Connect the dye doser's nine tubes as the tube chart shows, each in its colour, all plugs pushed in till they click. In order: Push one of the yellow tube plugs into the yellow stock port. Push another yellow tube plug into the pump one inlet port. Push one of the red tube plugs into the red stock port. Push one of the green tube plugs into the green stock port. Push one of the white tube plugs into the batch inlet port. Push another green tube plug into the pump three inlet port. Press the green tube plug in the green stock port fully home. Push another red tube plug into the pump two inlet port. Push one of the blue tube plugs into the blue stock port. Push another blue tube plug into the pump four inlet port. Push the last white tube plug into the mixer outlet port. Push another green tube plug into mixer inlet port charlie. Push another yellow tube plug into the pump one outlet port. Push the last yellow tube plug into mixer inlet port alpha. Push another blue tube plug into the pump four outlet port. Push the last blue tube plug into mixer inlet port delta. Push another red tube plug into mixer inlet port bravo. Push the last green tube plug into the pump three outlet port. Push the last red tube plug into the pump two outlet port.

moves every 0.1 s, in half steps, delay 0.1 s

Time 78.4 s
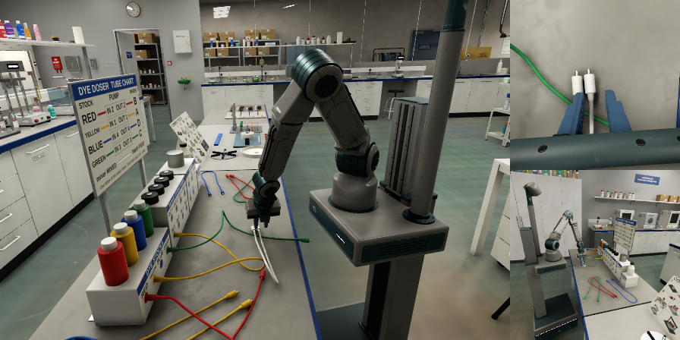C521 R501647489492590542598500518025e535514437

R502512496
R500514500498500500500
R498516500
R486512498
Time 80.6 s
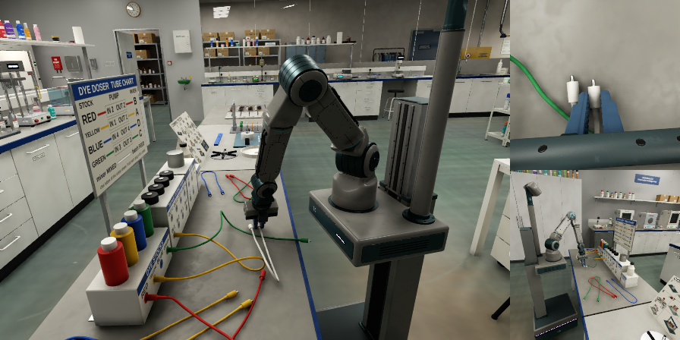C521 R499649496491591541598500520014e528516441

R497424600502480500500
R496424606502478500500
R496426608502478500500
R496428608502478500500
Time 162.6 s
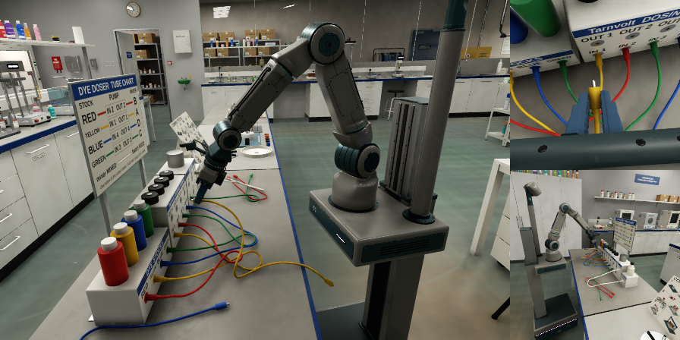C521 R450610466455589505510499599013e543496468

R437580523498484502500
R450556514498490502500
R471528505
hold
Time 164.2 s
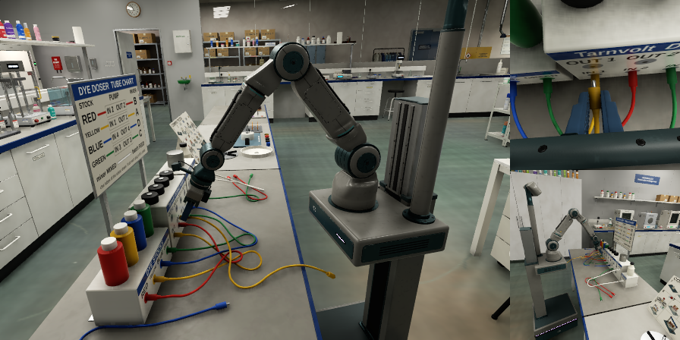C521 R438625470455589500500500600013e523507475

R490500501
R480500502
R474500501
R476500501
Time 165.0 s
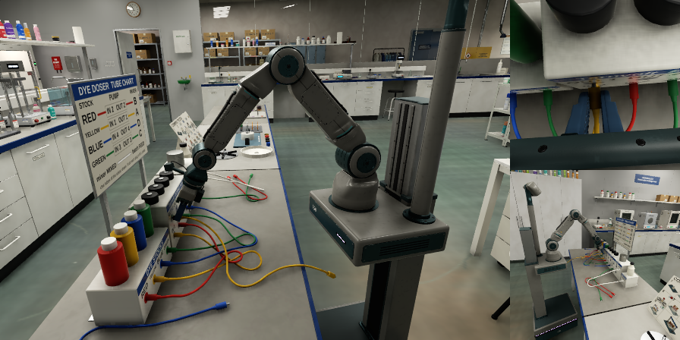C521 R432625470456590500500500600013e519509476

R472500501
hold
R490500501
R500500500
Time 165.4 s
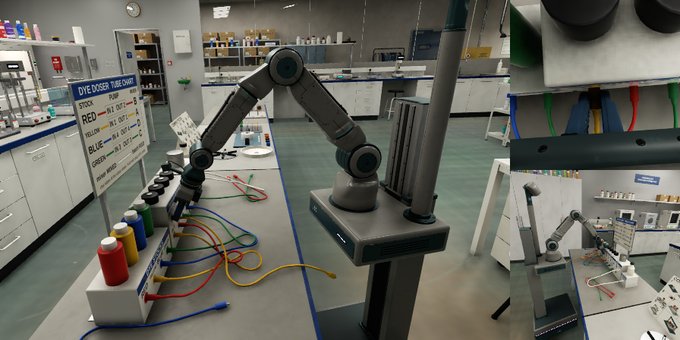C521 R431625470457590500500500600013e518510476

R502500500
hold
hold
R502500502500500500515
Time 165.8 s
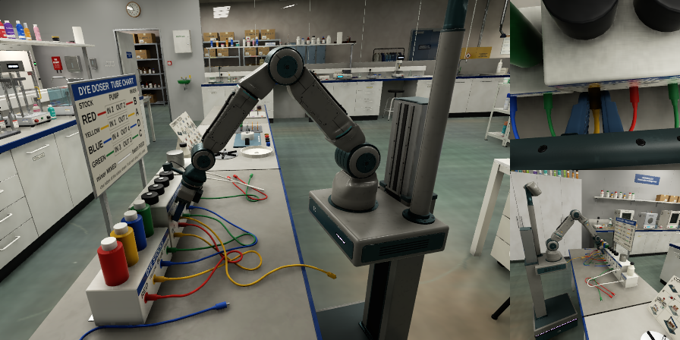C521 R431625470455589500500500600013e519509476

hold
hold
hold
R500496498
R502478500
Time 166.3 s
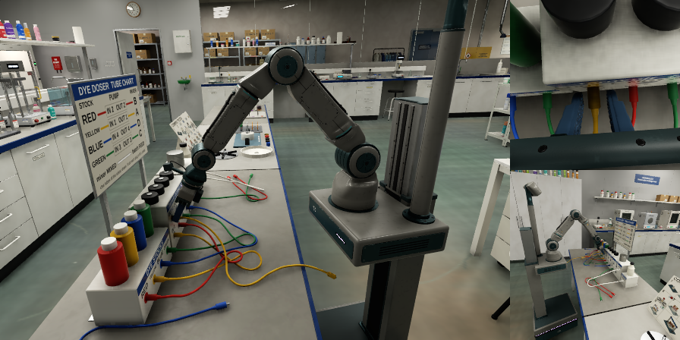C521 R431626471455589500500500600028e519509476

R508462499500502500497
R523462497500510500500
R539476490500522498500
R558490482500542496500
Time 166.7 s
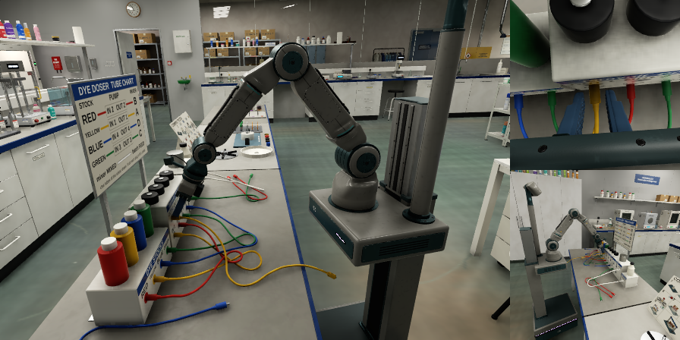C521 R433620470455589501503500600025e523506475

R573496478499558494500e553490405
R581500475499564494500
R581502477499566494500
R581508475499568494500
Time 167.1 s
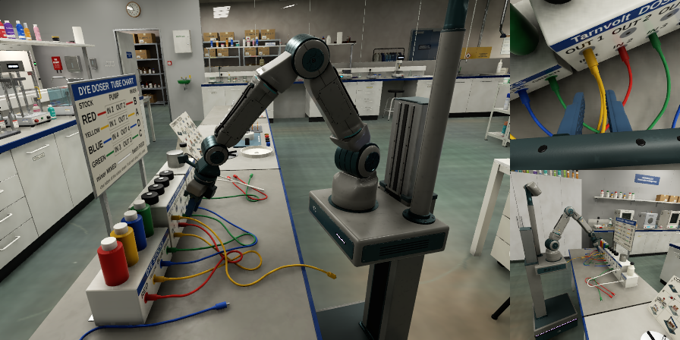C521 R447618466460591515537501593025e533504458

R582512473496568496500
R582516473496566496500
R579520475496566496500
R578524473496566496500
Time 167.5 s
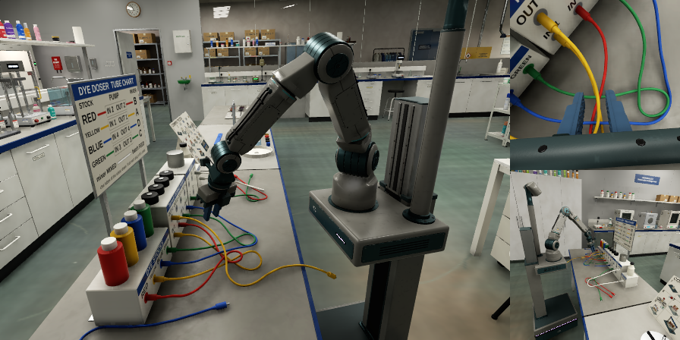C521 R463620461474592528575501566025e543505443

R578526473496566496500
R578526473494566497500
R577526475494566497500
R578526473494566497500
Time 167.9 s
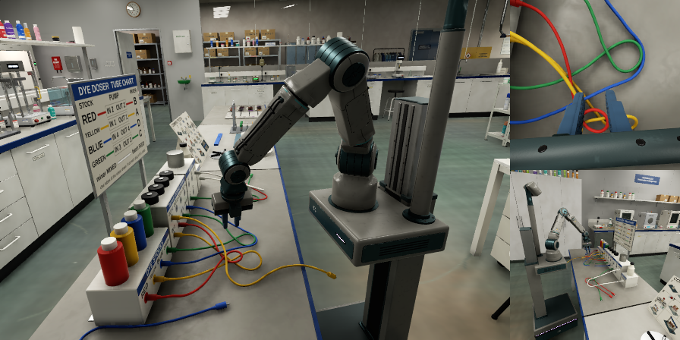C521 R479625455490594534597501525025e548509434

R578526473494566499500
R576526472494566499500
R578526473494564499500
R576528472494564501500
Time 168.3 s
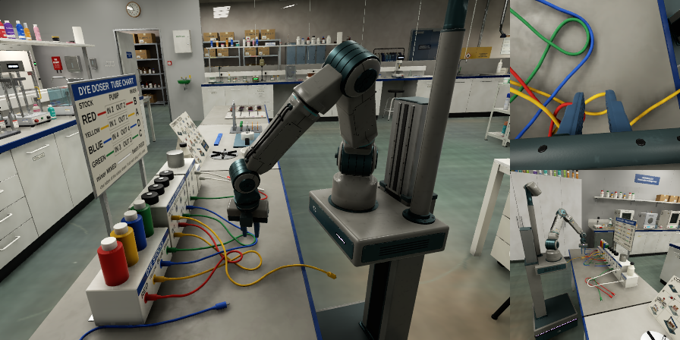C521 R495630449506595531598501479025e553511429

R578528473494566501500
R576528472496566502500
R572530472496562502500
R557528478498548502500
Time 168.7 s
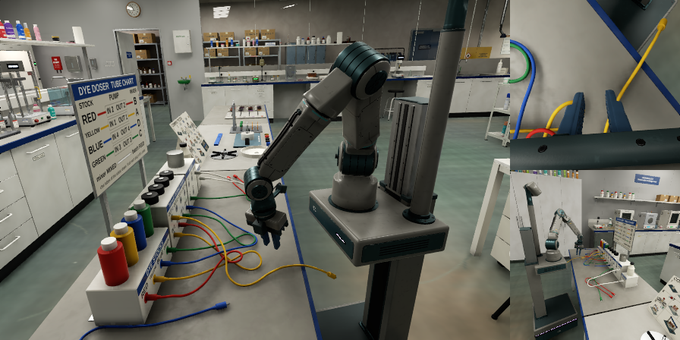C521 R510636444517596522578500437025e557512426

R538524488498530502500
R517516496498514502500
R504506498
hold
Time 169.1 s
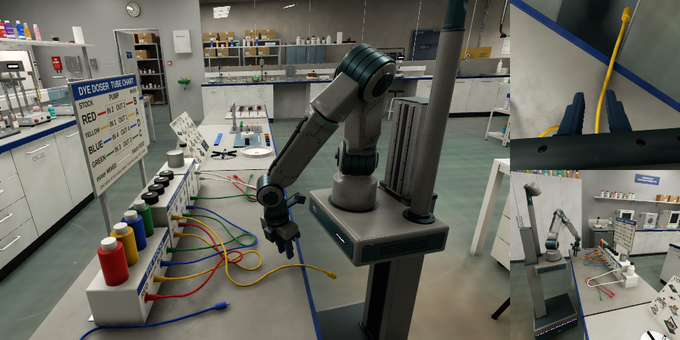C521 R519641440520597516560501420025e559513424

hold
R504506498500508500500
R511512495500518500500
R517518496500528498500
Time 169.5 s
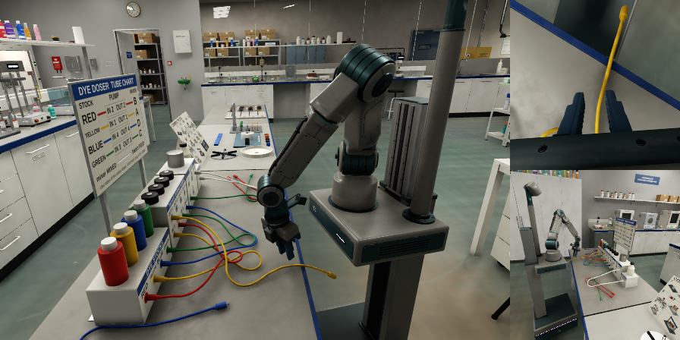C521 R519642440521597515557500418025e558513424

R519522494500536498500
R515526496500540500500
R508528497500536500500
R504530498500524500500
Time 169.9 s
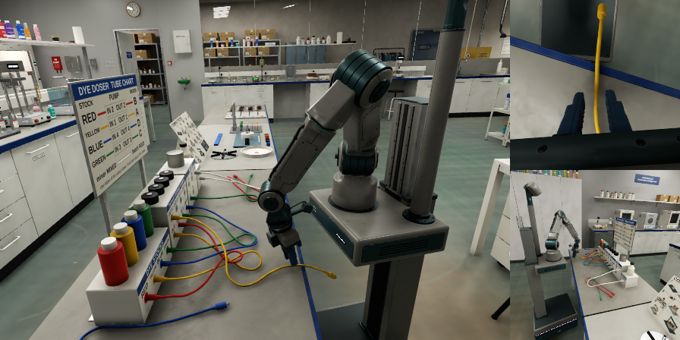C521 R522647439524597509535500406025e556516422

R502532500500512500500
R500520500
R500508500
R500500500
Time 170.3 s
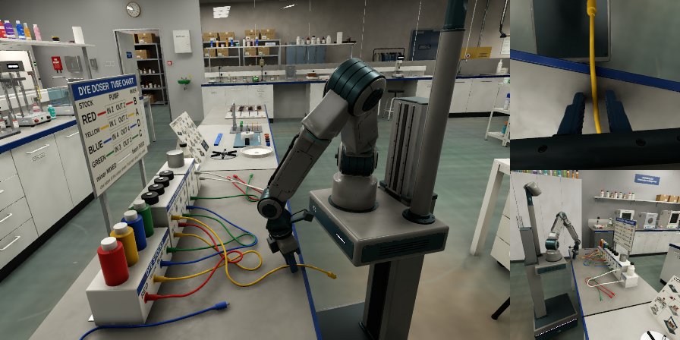C521 R523652439525597508527501404025e552520420

R500500500500500500475
hold
hold
hold
